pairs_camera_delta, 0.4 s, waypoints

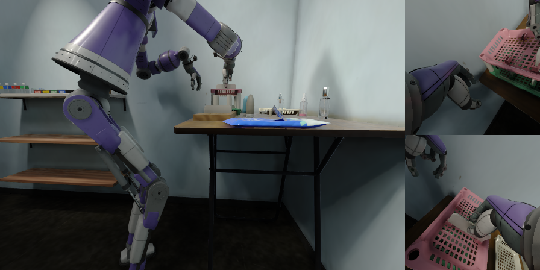R 141 -300 1110, -1 98 20, 9 -19 98, 0, tips 14 39 124, 23 54 125, 5 54 125, -10 43 56. L -45 -310 1209, 0 99 16, -52 14 -84, 43, tips 15 -18 124, 24 -75 126, 7 -76 125, -10 -40 66. Base. Camera 806, 0 -99 -16

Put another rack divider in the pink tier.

R: position x=+0 y=+11 z=+1 rotation rx=+0.1 ry=+0.3 rz=+0.0 grip=+1 thumb thumb_x=+1 thumb_y=+16 thumb_z=-6 index index_x=-2 index_y=-9 index_z=-3 middle middle_x=+0 middle_y=-7 middle_z=-4 ring ring_x=+0 ring_y=+0 ring_z=+0 | L: position x=+0 y=+0 z=+0 grip=-1 thumb thumb_x=+0 thumb_y=+0 thumb_z=+0 ring ring_x=+0 ring_y=+0 ring_z=+0 | base forward=+0 left=+0 turn_left=+0.0
